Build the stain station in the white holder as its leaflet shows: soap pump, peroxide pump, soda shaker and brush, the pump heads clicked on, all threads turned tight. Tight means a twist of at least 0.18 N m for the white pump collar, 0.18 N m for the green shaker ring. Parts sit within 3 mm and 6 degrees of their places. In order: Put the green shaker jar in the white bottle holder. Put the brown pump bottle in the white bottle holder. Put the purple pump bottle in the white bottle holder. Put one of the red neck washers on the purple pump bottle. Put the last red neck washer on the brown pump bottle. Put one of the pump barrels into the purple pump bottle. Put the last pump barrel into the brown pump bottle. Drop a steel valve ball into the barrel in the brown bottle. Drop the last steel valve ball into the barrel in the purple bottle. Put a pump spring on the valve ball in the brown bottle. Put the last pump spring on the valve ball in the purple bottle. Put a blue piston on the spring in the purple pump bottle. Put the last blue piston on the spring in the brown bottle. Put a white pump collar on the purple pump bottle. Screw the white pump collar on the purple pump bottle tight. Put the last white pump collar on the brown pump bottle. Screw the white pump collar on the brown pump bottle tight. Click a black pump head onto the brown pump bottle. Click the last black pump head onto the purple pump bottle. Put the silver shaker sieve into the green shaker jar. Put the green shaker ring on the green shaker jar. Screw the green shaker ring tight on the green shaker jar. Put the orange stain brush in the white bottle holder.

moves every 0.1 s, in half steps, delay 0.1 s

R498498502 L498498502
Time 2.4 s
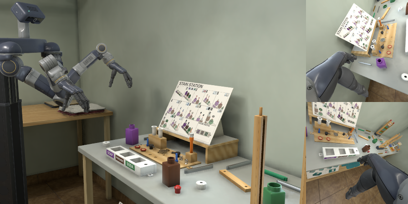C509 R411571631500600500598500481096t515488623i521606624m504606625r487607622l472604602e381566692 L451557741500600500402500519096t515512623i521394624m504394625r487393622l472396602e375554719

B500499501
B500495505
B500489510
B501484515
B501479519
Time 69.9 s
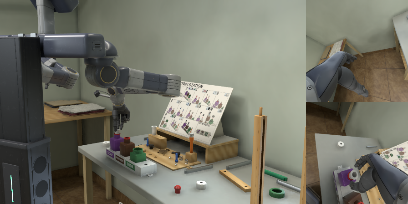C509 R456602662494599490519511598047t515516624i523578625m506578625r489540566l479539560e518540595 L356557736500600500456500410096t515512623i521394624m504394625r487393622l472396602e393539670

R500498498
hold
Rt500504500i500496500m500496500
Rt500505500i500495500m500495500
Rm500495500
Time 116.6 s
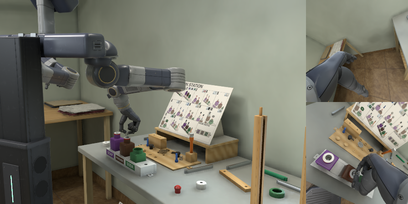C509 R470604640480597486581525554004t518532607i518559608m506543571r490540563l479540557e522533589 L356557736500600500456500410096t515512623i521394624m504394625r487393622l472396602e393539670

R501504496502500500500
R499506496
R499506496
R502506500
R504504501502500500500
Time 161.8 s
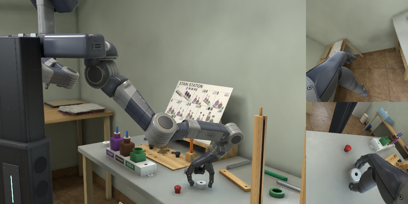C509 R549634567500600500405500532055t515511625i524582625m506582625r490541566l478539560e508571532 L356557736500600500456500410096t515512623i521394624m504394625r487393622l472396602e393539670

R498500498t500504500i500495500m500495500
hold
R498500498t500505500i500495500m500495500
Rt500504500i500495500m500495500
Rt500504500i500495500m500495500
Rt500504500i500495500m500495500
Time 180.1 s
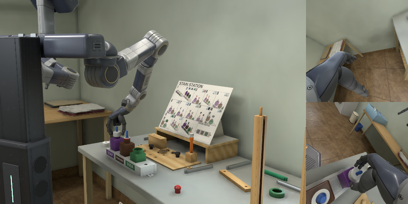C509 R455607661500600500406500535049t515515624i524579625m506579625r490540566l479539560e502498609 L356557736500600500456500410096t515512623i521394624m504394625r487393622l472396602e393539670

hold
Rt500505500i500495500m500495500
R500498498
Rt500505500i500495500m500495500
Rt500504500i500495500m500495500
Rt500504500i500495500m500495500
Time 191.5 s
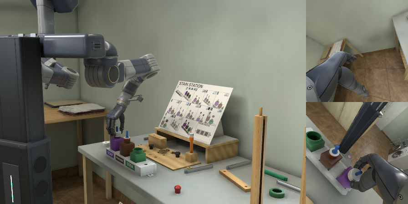C509 R455607661500600500436500423036t515518625i524569626m507570626r490540566l478539560e495522621 L356557736500600500456500410096t515512623i521394624m504394625r487393622l472396602e393539670

Rt503528492i498485496m499489496l501500497
R501498496500516500500r500500497l501500497e507496495
R499500496500556500500i498484496m500488496r500500497
R500502498500590500500t503526493r500500497l500500498
R502500498502602502500r500500497l500500498
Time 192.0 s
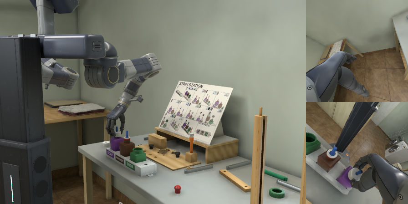C509 R455607661501600500423500436033t515521624i524569626m506569625r490540562l479539556e498521619 L356557736500600500456500410096t515512623i521394624m504394625r487393622l472396602e393539671

R501500496502604502500
R500500498500604500500m500489496r500501497l500501498e545458444
R498500498500604500500
R498502498502604500500
R500500498502588500500r499501499l500501498
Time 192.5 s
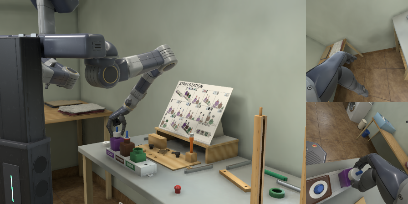C509 R455607661500600500407501537033t514521624i524569626m506569625r490541558l479540553e513507602 L356557736500600500456500410096t515512623i521394624m504394625r487393622l472396602e393539670

R502500498500548500500
R500500498500514500500
Rr500501499l500501499
hold
Rt502516497i499491498m500493498
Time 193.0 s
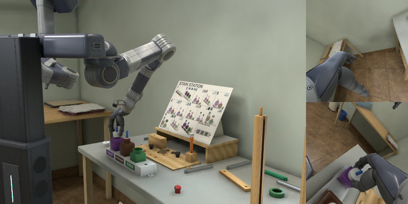C509 R455607661500600500423500564033t514521624i524569626m507569625r490542556l478542551e510502603 L356557736500600500456500410096t515512623i521394624m504394625r487393622l472396602e393539670

Rt500503500i500498500m500499500r500500501l500499500
R500500498500498500500t500499500i500501500m500501500r500499501
R500500498500500500500t500498500i500503500m500503500
R500500498500486500500t500497500i500504500m500504500
R498500498500446500500t501495500i500508500m500506500r500500501l501500501
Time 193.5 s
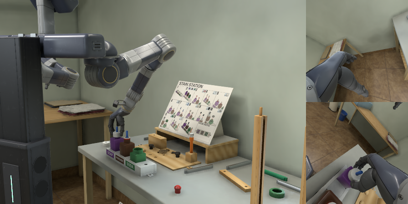C509 R455607661500600500420500560039t513518624i524572626m507572625r490541557l478541551e511503603 L356557736500600500456500410096t515512623i521394624m504394625r487393622l472396602e393539670

R500498498500414500500t501495500i499508500m500506500r500500503l501499503
R502498498500402500500t501498500i499505499r500499504l501498506
R500498498500398500500t501500500
R499498496500398500500r500499505
R497498494500400500500r500500504l500501503
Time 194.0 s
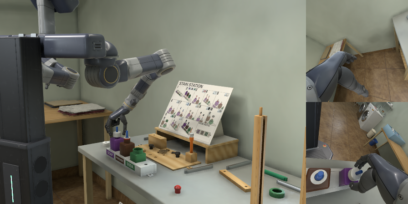C509 R455607661500600500403500476049t515514624i523579625m507578625r490540562l479539557e508519610 L356557736500600500456500410096t515512623i521394624m504394625r487393622l472396602e393539670

R497498494500400500500l500500502
R499498496498414500500r500500502
R499498496498454498500l501500501
R499500496500486498500r500500501
hold
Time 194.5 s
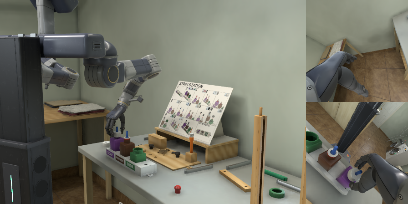C509 R455607661500600500432500427049t515515624i523579625m507578625r490540566l479539559e496523620 L356557736500600500456500410096t515512623i521394624m504394625r487393622l472396602e393539670

hold
Rt500501500
Rt500503500i500498500m500498500
Rt500505500i500495500m500495500
Rt500505500
Rt500505500i500496500m500495500
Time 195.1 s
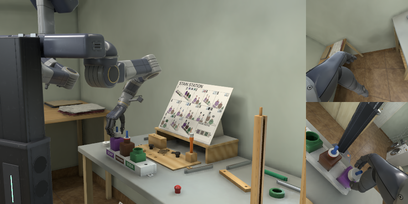C509 R455607661500600500432500426043t515518625i523576625m507575625r490540566l479539559e496523621 L356557736500600500456500410096t515512623i521394624m504394625r487393622l472396602e393539670

Rt500504500i500496500m500495500
Rt500499500i500496500m500495500
Ri500496500m499500500
Ri500496500m500501500
Ri500496500
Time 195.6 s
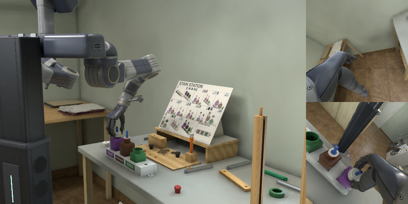C509 R455607661500600500432500426038t515518625i523571625m506571626r490540566l479539559e496523620 L356557736500600500456500410096t515512623i521394624m504394625r487393622l472396602e393539670

Rt501508499i500498500m500496499
Rt501515497i500497499m500493498r500500497l500500497
hold
R501498496500502500500t501514497i499494498m500494498r500500497
R501500496500532500500t501516497i499492498m499492498r500500497l501501498e518494487
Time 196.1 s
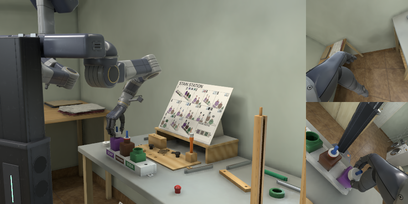C509 R455607661500600500432500426034t515521624i524570625m506570625r490540564l479539557e496523620 L356557736500600500456500410096t515512623i521394624m504394625r487393622l472396602e393539670

R500500498500570500500t501517496i499491498m499491497r500500497l501501498
R502500498502592500500l501501498
R502500498502596502500r500500497l500500498
R500500498500594502500t503520496i498491498m500491497l500500498
R500500498500594500500t503522495i498489498m500489497r500501497l500500498
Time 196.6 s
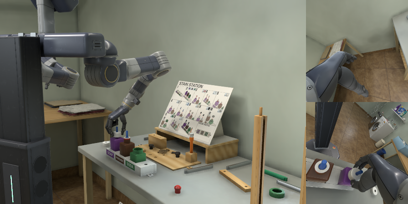C509 R455608661500600500401500488033t514521624i524570625m506569625r490540559l479540554e511517607 L356557736500600500456500410096t515512623i521394624m504394625r487393622l472396602e393539670

R500500498500596500500t504525493i498488497m500488496l500501498
R500500498502592500500
R499500496502562500500r499501499
R499500496500526500500l500501499
R500500498t503519496i499491498m500491497
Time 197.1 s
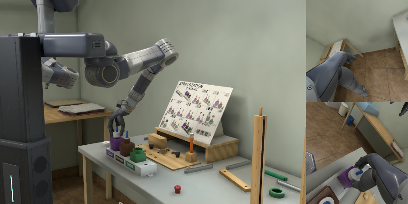C509 R455608661500600500417500555033t514522624i524569625m506569625r490541557l479541551e513506602 L356557736500600500456500410096t515512623i521394624m504394625r487393622l472396602e393539670

Rt503516497i499492498m500492498r500501499
Rt503514497i499493498m500493498
R500500498502498500500t501506499i499497499m500497499
R500500498502496500500t499500500i500501500m500501500r500499501
R500500498500498500500t500499500i500502500m500502500
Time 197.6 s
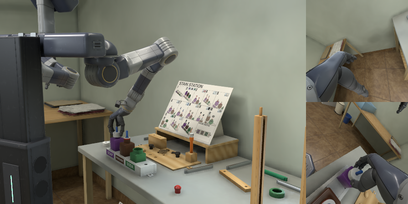C509 R455608661500600500418500557034t514520624i524570625m506570625r490542556l478542551e513506602 L356557736500600500456500410096t515512623i521394624m504394625r487393622l472396602e393539670

Rt500498500i500503500m500503500
R497498496500472500500t500497500i500504500m500504500
R497496496500436500500t501494500i500506500m500507500r500500503l500500502
R502498498500416500500t501496500i500505500r500499503l501498505
R502500498500412500500t501498500l500498503
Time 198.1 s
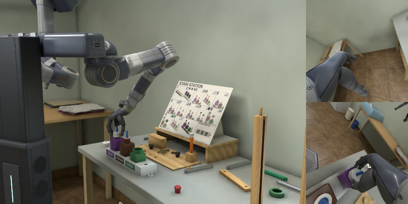C509 R455608661500600500407500536043t514516624i524575625m506575625r490541557l478542551e514511602 L356557736500600500456500410096t515512623i521394624m504394625r487393622l472396602e393539670

R498500498500412500500m501501500r500499506l501498505e461536552
R497498496500412500500t500501500r500500505l500500503
R497496496500412500500r500500504l500500503
R499498496500414498500r500500502l500500502
R501500496498440498500
